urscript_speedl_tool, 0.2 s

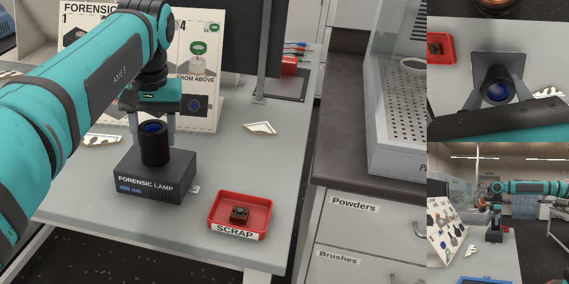R -109 446 647, 0 100 0, -100 0 1, 57. Camera 561, 1 57 82, 100 -2 0

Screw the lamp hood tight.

speedl(in_tool([0.000, 0.000, 0.000, 0.00, 0.00, 2.07]), a=5)
rq_move(147)
